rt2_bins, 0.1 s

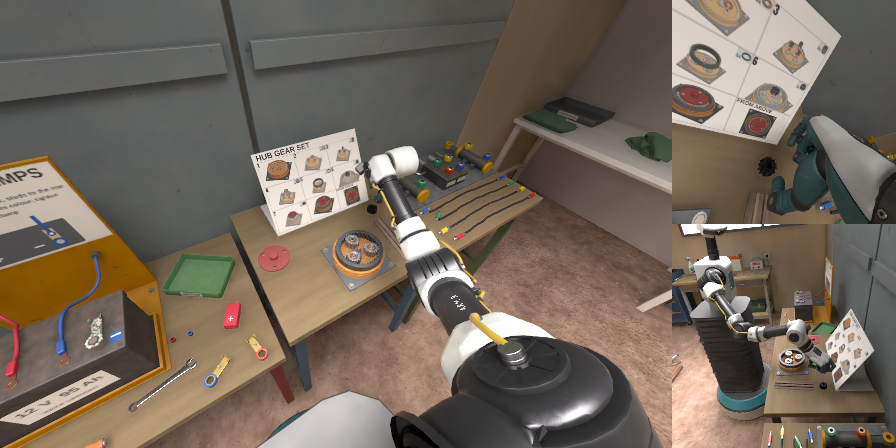R 591 -532 95, 1 1 -100, 93 -38 1, 30, tips 16 16 107, 16 77 107, 6 43 74, -10 40 66, -21 39 59. Base. Camera 100 -49 648, 57 -39 -72, -53 -85 4

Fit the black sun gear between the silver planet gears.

0 130 124 119 128 128 123 175 128 128 128 128 128 128 128 128 128 128 128 128 128 128 128 128 128 128
